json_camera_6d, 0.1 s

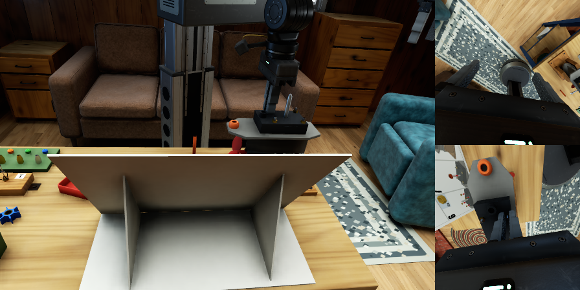R 124 -91 673, -8 84 54, -20 -54 82, 9. L 553 -291 759, -8 84 54, -79 27 -55, 110. Base. Camera 484, 8 -84 -54
{"right": {"position": [0.124, -0.091, 0.673], "rotation": [-0.977, 0.036, -0.211, -0.196, -0.541, 0.818], "gripper": 0.009}, "left": {"position": [0.553, -0.291, 0.759], "rotation": [0.604, 0.470, -0.643, -0.793, 0.270, -0.547], "gripper": 0.110}, "base": [0.000, 0.000, 0.000]}

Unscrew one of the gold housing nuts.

{"right": {"position": [0.124, -0.091, 0.674], "rotation": [-0.742, 0.305, -0.596, -0.665, -0.448, 0.598], "gripper": 0.000}, "left": {"position": [0.553, -0.291, 0.759], "rotation": [0.604, 0.470, -0.643, -0.793, 0.270, -0.547], "gripper": 0.110}, "base": [0.000, 0.000, 0.000]}
